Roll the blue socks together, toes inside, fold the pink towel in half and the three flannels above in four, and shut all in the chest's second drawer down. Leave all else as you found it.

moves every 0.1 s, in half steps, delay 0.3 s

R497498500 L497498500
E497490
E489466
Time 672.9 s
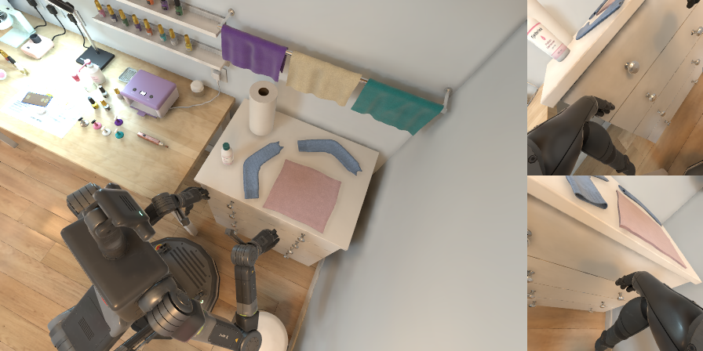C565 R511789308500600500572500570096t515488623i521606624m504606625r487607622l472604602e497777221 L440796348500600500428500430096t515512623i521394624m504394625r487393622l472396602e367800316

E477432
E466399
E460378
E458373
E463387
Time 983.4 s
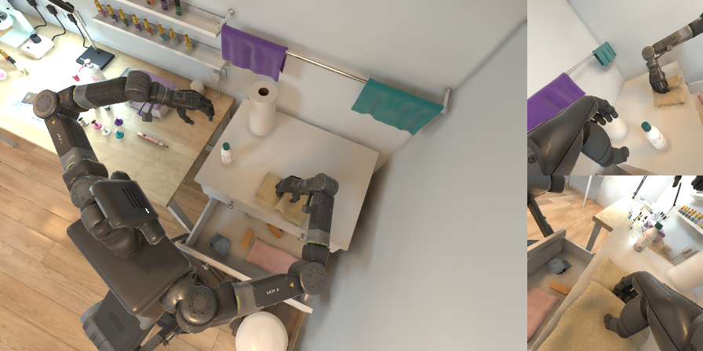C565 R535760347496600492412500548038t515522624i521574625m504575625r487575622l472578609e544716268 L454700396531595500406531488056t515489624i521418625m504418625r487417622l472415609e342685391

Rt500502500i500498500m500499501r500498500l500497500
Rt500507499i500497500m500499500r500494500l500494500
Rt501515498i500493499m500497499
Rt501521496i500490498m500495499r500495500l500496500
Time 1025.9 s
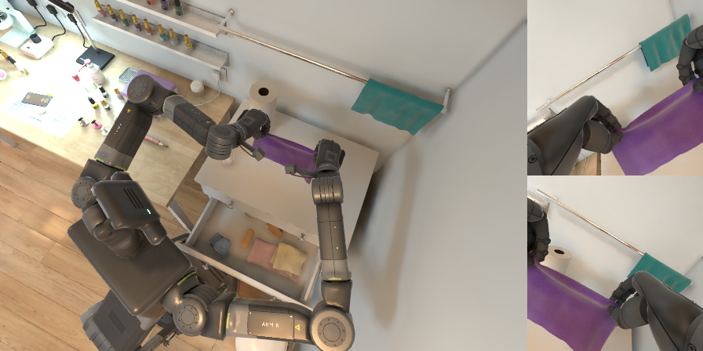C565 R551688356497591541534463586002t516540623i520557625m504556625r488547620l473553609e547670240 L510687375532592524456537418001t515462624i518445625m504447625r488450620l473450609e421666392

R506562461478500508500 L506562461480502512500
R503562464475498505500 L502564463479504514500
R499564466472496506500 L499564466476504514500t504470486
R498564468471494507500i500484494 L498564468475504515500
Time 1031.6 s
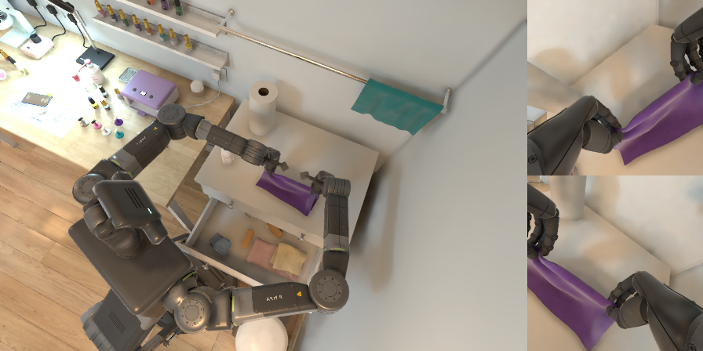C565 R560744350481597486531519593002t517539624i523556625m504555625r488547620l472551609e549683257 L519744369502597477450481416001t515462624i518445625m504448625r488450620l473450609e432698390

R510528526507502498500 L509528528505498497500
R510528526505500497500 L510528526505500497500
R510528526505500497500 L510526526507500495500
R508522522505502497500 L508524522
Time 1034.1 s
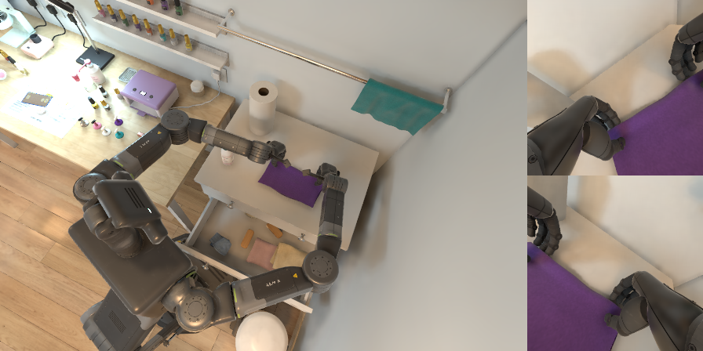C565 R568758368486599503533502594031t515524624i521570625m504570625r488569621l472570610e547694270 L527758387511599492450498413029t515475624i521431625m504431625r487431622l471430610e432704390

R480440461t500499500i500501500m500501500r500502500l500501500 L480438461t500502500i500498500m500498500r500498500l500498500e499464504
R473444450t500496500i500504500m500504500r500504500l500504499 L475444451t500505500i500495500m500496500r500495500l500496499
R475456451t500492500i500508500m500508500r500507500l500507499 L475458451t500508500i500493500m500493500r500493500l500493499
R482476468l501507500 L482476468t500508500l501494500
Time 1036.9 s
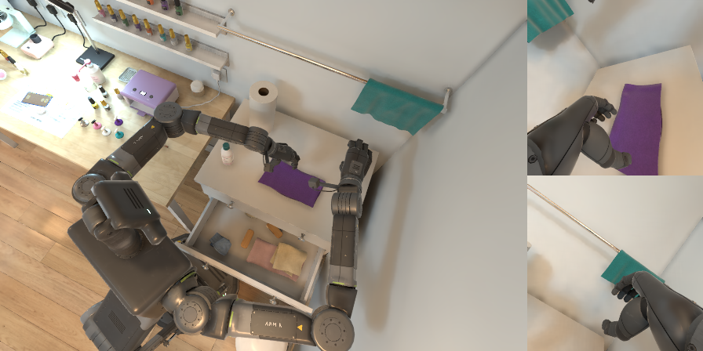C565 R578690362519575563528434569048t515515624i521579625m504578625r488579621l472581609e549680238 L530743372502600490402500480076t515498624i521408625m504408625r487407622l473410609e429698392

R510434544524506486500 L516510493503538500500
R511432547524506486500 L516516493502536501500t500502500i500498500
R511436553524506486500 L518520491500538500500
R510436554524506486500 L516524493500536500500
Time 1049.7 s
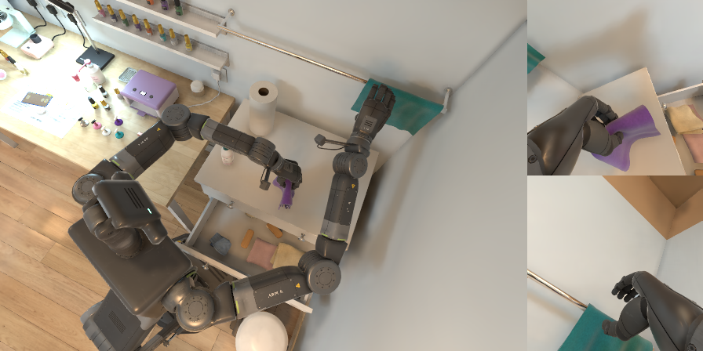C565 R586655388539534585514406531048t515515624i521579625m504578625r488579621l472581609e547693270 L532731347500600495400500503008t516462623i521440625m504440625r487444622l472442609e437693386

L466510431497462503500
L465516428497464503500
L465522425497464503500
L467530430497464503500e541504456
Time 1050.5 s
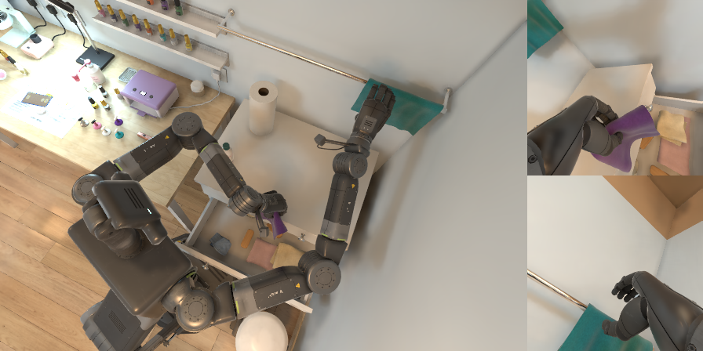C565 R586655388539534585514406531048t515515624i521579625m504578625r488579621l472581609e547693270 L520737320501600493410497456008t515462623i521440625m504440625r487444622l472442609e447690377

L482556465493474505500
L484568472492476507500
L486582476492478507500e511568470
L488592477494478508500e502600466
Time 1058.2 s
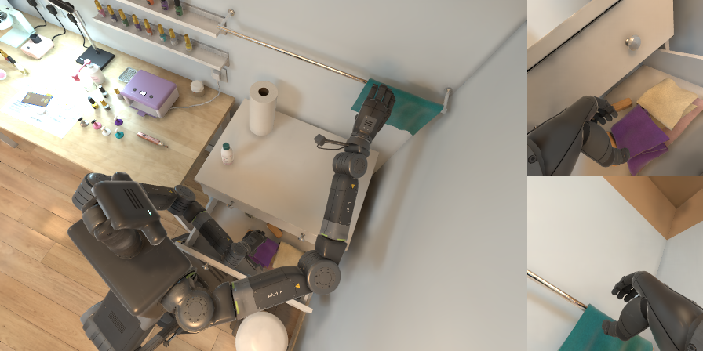C565 R586655388539534585514406531048t515515624i521579625m504578625r488579621l472581609e546693270 L509809306511599494442501419061t515491625i521416626m504415626r487415622l472413610e429760341

R496496502t500503500i500499500r500499500l500499500 L501486498t500497500m500501500r500502500l500502500
R497498503t501507499i500497500m500498500 L503470497498500499500t500493500i500503500m500502500
R499498504t500502500i500499500m500499500 L504448495t500498500i500501500m500501500
R499500504t500498500 L501434496497500500500t500495500i500503500m500502500
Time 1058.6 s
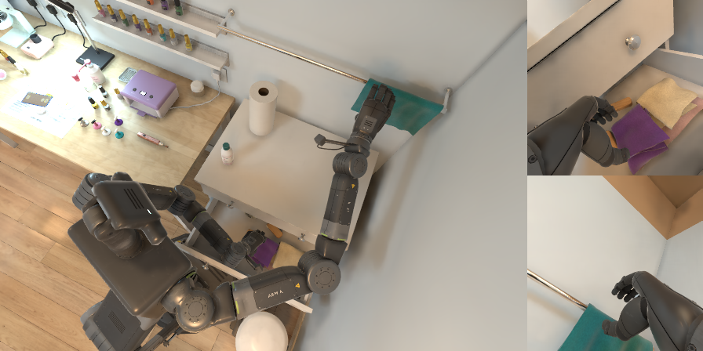C565 R586655388539534585514406531048t515515624i521579625m504578625r488579621l472581609e546693271 L508809305510599493442500419061t515491625i521416626m504415626r487415622l472413610e429760341

R499500507 L503416497496500502500t500502500i500501500m500501500e524482509
R501500508 L503404497496500502500e536466519
R500500510 L503394500497500500500e554446536
R500500510 L501394498497500500500t500500499r500502500l500501500e562428545
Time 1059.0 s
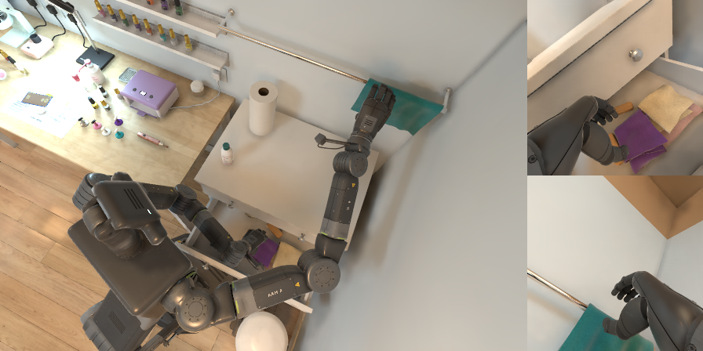C565 R586655389539534585514406531044t515518624i521577625m504577625r488578621l472580609e546693271 L509799305510599491442499419053t515486625i521418626m504417626r487417622l472415610e431759342

R501502508 L497398503501500498500t500495500i500502500m500502500l500502500e563418546
R501500508 L498394509507498495500t500499500l500500499e563406543
R501500508 L496396517512496492500i500501500l500501499e557396544
R500500510 L497398526513496490500l500501500e550390543
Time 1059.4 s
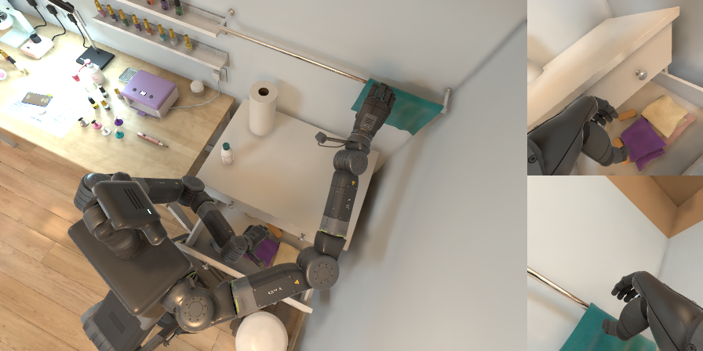C565 R587656391539534585514406531046t515517624i521577625m504577625r488578621l472580609e546693273 L510779304510599489442497419055t515487624i521418626m504418626r487418622l472416610e439750348

R501502508 L498398537514496489500e540382546
R500502510 L499402543514496489500t500498500i500502500m500502500r500502500l500502500e532376546
R501502508 L499406546514496489500t500496500e520376542
R501500508 L499412546514496489500t500498500e509382536
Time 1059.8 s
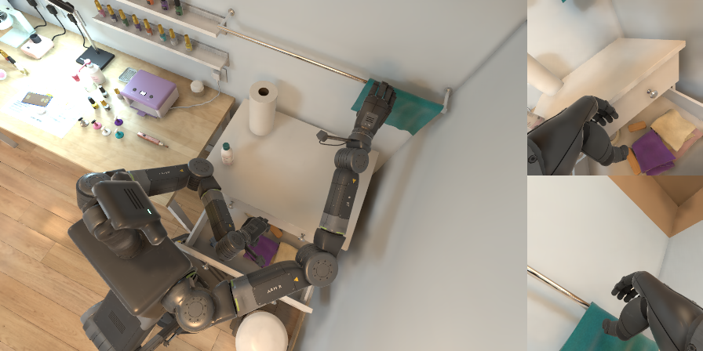C565 R588656393539534585514406531046t515517624i521577625m504577625r488578621l472580609e545692275 L510760308516599497444507418052t515487624i521420626m504419626r487419622l472417609e450730357

R501500508 L501412552514498489500e498378537
R501500508 L500420554516500490500t500501500e489378535
L500446538e488414524
L497476516
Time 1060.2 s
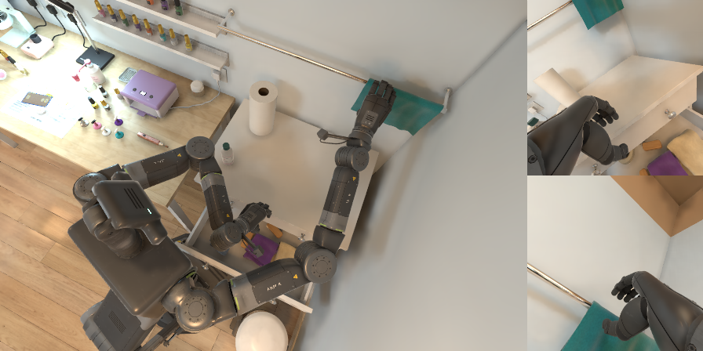C565 R589657395539534585514406531046t515517624i521577625m504577625r488578621l472580609e544692277 L510742318524597507447520417048t515484624i521422626m504421626r488421622l472419609e455707365

L497496500500500500500
L498498499
hold
hold
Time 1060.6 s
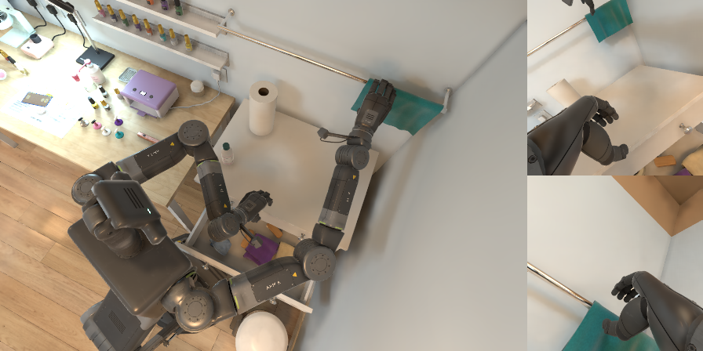C565 R589658396539534585514406531046t515517624i521577625m504577625r488578621l472580609e544692278 L511733325528595513448526419049t515485624i521422626m504421626r488421622l472419609e453690370

hold
R494498501
L497498500
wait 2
R499498502 L499468527507500495500e487472516
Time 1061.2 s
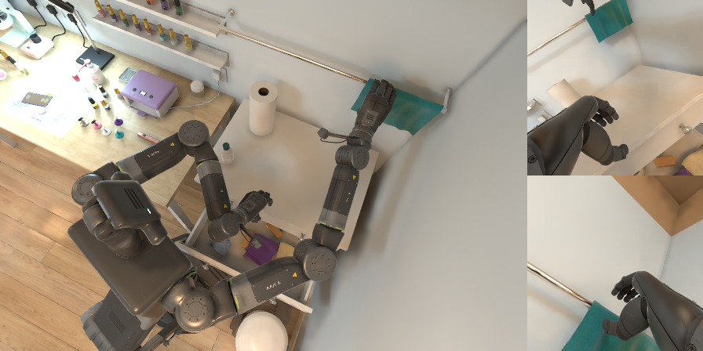C565 R589658396539534585514406531046t515517624i521577625m504577625r488578621l472580609e544692278 L511733324528595513448526419049t515485624i521422626m504421626r488421622l472419609e453690370

R501498506 L498440553513500490500e472430529
R501500508 L498422573517500488500e460412534
R498500512 L497424577517500488500e450400529
R501502508 L495428579517500488500e442396527
R502500507 L492430576514500489500e437412527
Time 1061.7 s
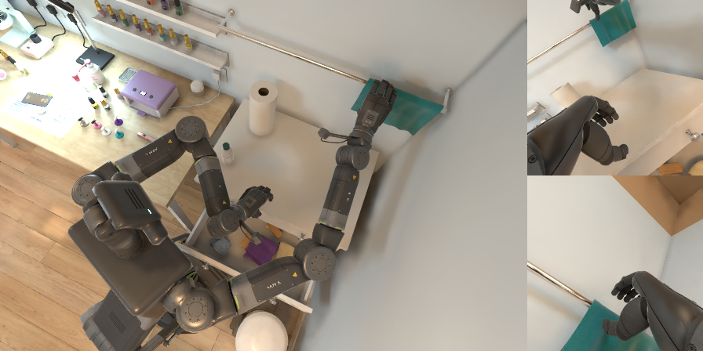C565 R590658396539534585514406531046t515517624i521577625m504577625r488578621l472580609e543692279 L511728329531594517449531420049t515485624i521422626m504421626r488421622l472419609e451684372

R502500507 L486434574514502489500e434440534
R501504508 L481438572513504490500
R500498510 L473436571512508492500
R500500510 L463438571511512493500
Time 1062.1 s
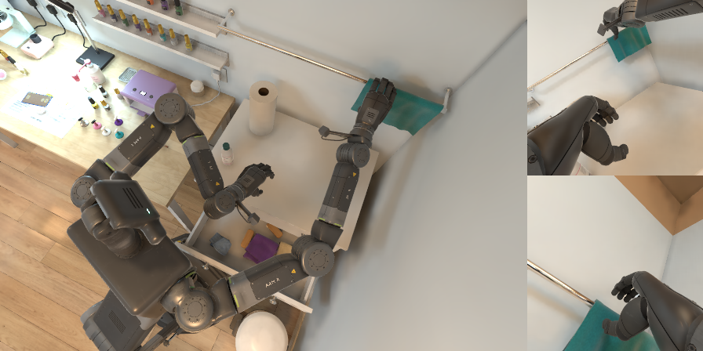C565 R590658398539534585514406531046t515517624i521577625m504577625r488578621l472580609e542691281 L511714345538589527451544424049t515485624i521422626m504421626r488421622l472419609e440665378

R501500508 L454440573508514493500
R501500508 L447442575507514495500
R501500508 L440446575507514495500
R501502508 L434448575508514493500
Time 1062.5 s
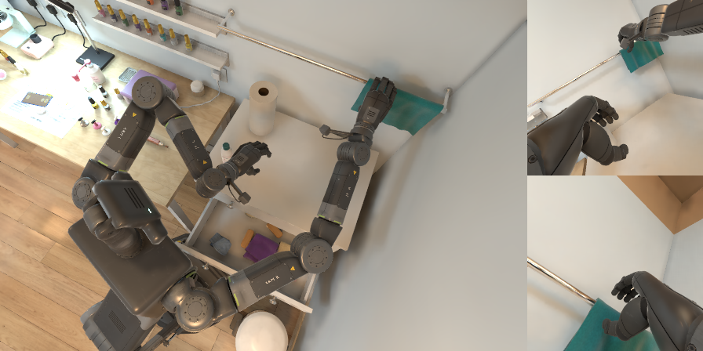C565 R591659400539534585514406531046t515517624i521577625m504577625r488578621l472580609e541691283 L507702359544584532450552431049t515485624i521422626m504421626r488421622l472419609e424659387

R502502507 L431454576508514493500
R501500508 L431458573507514495500e357528521
R501500508 L429464571507516495500e353536510
R502500507 L429470569507516495500e359544499
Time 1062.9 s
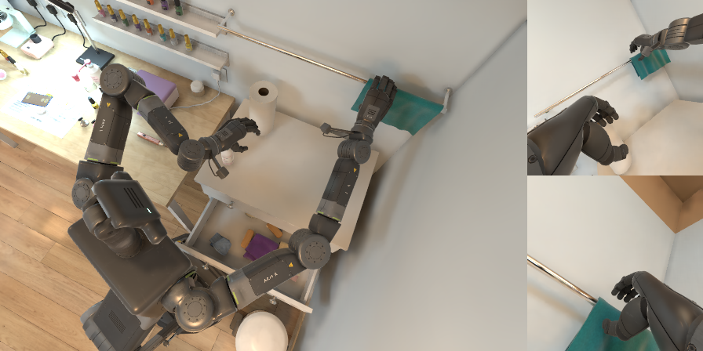C565 R592660402539534585514406531046t515517624i521577625m504577625r488578621l472580609e540690285 L496691374550581531446557438049t515485624i521422626m504421626r488421622l472419609e400660396

R503502505 L426474569507518495500e362556489
R502502507 L427476565507518495500e371556478
R503502505 L431482557507516495500e387550471
R503500503 L440486549504512495500
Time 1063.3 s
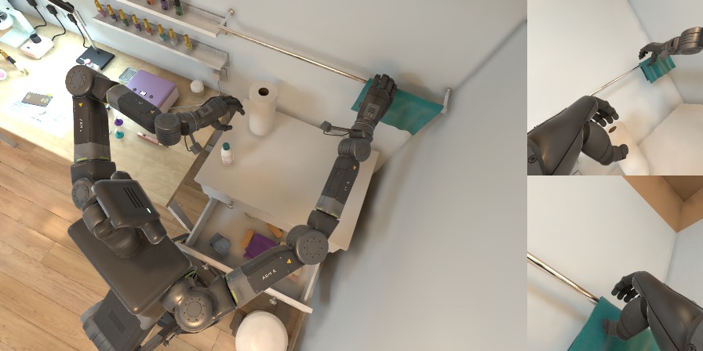C565 R593661404539534585514406531046t515517624i521577625m504577625r488578621l472580609e539689288 L483684388556577529442562447049t515485624i521422626m504421626r488421622l472419609e371667399

R502498501 L454490535503510497500
L467492525503508497500
R501500498 L483496512
hold
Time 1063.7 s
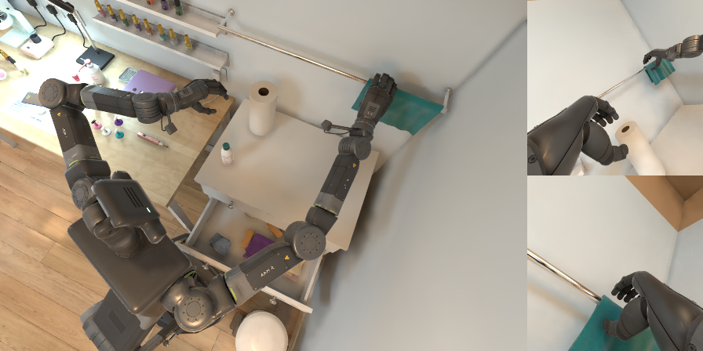C565 R593661406539534585514406531046t515517624i521577625m504577625r488578621l472580609e537688290 L470681400561574526439566456049t515485624i521422626m504421626r488421622l472419609e349677394

hold
hold
hold
hold
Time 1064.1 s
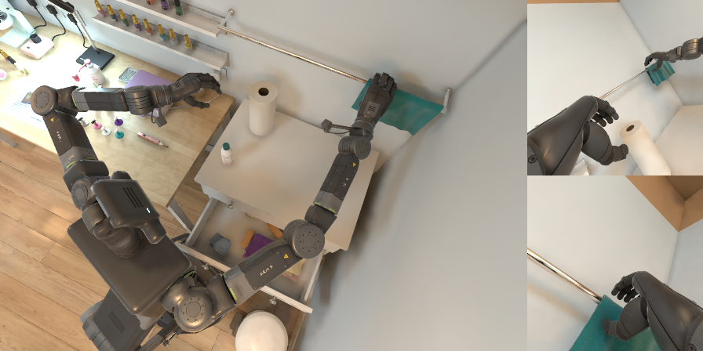C565 R594662406539534585514406531046t515517624i521577625m504577625r488578621l472580609e537688291 L465680404563573525438567459049t515485624i521422626m504421626r488421622l472419609e343681391

hold
R502498494 L502496494
R503498493
L502498494
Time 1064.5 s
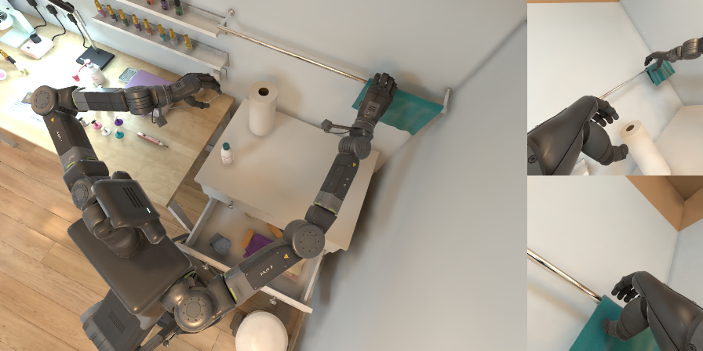C565 R594662406539534585514406531046t515517624i521577625m504577625r488578621l472580609e537688291 L465680404563573525438567459049t515485624i521422626m504421626r488421622l472419609e343681391

hold
hold
hold
hold
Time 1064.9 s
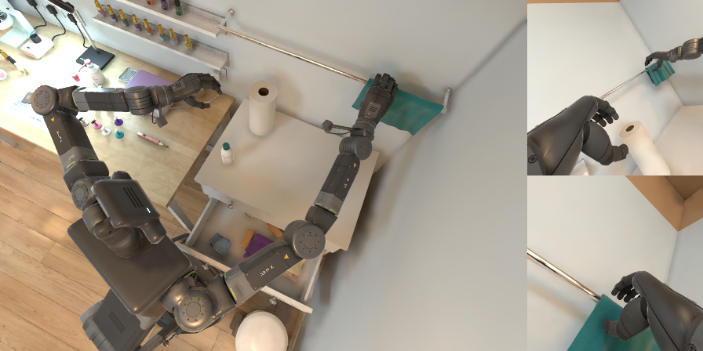C565 R594662406539534585514406531046t515517624i521577625m504577625r488578621l472580609e537688291 L466680403563573525438567459049t515485624i521422626m504421626r488421622l472419609e344680391

Rt500505500i500495500m500495500r500495500l500495500
Rt500507500i500493500m500493500r500492500
R498500499t500504500i500495500m500495500r500495500l500495500
Rt500503500i500495500m500495500r500495500l500495500
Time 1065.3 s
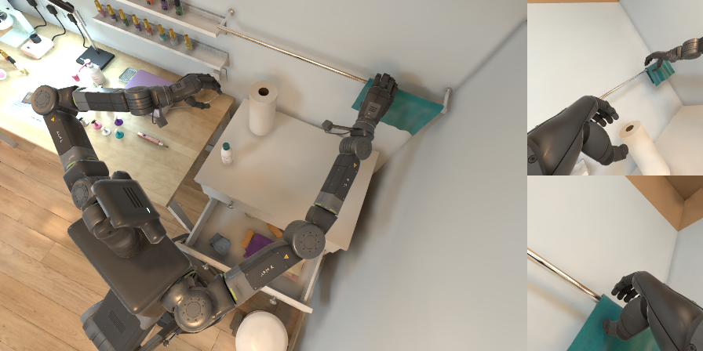C565 R594662406539534585514406531046t515517624i521577625m504577625r488578621l472580609e537688291 L466680403563573525438567459049t515485624i521422626m504421626r488421622l472419609e344680391

Rt500503500i500496500m500496500r500496500l500495500
R499496494t500503500r500497500
Rt499500500i500499500m500499500r500497500l500497500
Rt500504499i500497499m500499499r500494500l500494500
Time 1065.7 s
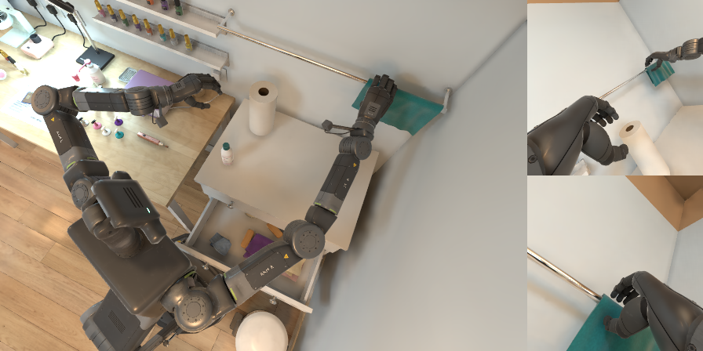C565 R594662406539534585514406531033t515522624i521570625m504570625r488571621l472573609e537688291 L466680403563573525438567459049t515485624i521422626m504421626r488421622l472419609e344680391

Rt500505499m500498500
R500498497
Ri500499500
Rt500502500i500498500m500499500r500499500l500498500
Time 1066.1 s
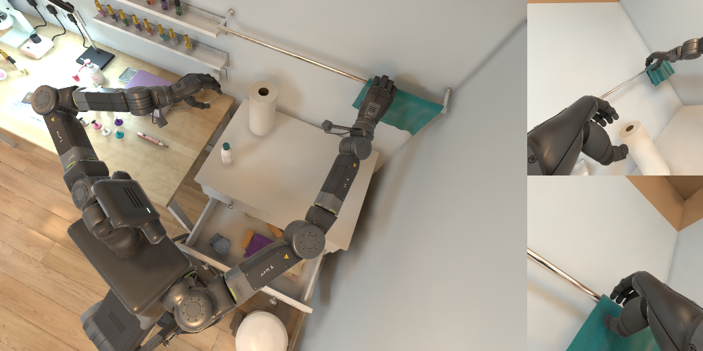C565 R594662406539534585514406531027t515525624i521567625m504567625r488566622l472568609e537688291 L466680403563573525438567459049t515485624i521422626m504421626r488421622l472419609e344680391

Rr500498500
Rt500502500i500498500m500499500
Rt500502500i500498500m500498500r500498500l500499500
Rr500498500l500498500
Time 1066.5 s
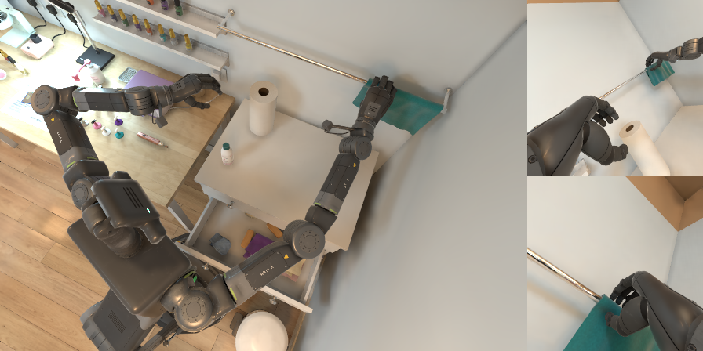C565 R594662406539534585514406531021t515529623i521565625m504565625r488562622l472564609e537688291 L466680403563573525438567459049t515485624i521422626m504421626r488421622l472419609e344680391

Rt500502500i500497500m500498500r500497500
Rt500502500
Rt500503499m500498499l500498500
Ri500496499m500497499r500497499
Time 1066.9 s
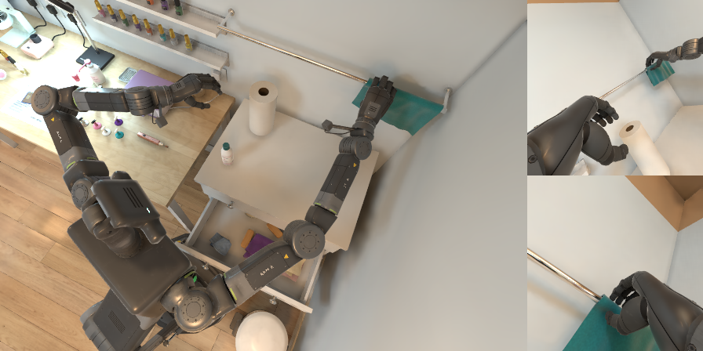C565 R594662406539534585514406531019t515530624i521564625m504564625r488561622l472562609e537688291 L466680403563573525438567459049t515485624i521422626m504421626r488421622l472419609e344680391

Rt500503499
hold
hold
hold
